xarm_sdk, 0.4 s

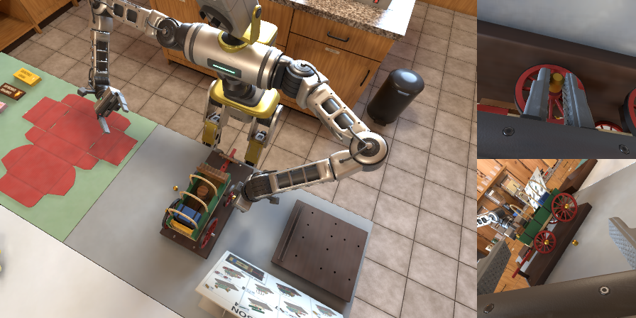R 328 -347 152, 57 82 -1, 66 -47 -59, 110. L 373 178 65, 0 -37 -93, 100 -1 0, 16. Base. Camera 668 307 953, -44 -19 -88, -44 90 2
right.set_servo_cartesian([328.4, -347.1, 151.6, -90.6, -54.1, -34.5])
right.set_gripper_position(850)
left.set_servo_cartesian([373.4, 178.0, 65.2, 179.9, 21.8, 89.3])
left.set_gripper_position(123)
base.move(0.0, 0.0, 0.0)

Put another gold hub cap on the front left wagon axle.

left.set_servo_cartesian([373.6, 177.3, 65.2, 179.8, 21.8, 89.3])
left.set_gripper_position(208)
